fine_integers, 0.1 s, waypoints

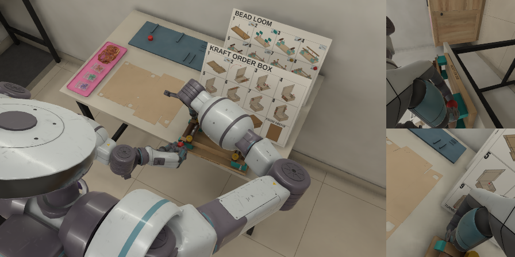R 657 21 840, -25 -2 -97, 97 4 -25, 0, tips 22 54 151, 24 72 155, 9 55 93. L 499 13 860, 88 4 -48, -5 100 0, 7, tips 24 -39 153, 24 -76 154, 9 -56 79. Base. Camera -41 -398 2068, 45 28 -85, 47 -88 -5
65695,2078,83979,-20506,-21329,2846,0,2176,5438,15076,2425,7188,15515,871,5470,9273,49878,1336,86037,-505,20719,263,660,2353,-3883,15276,2406,-7608,15431,852,-5558,7896,0,0,0

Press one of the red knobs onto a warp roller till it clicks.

64308,2129,83683,-20469,-21467,2794,1571,2064,2590,15606,2425,7047,15413,872,5479,9273,51476,1499,86124,-643,20641,436,0,2845,-8382,13174,3230,-3392,13237,850,-5474,7958,-72,22,0
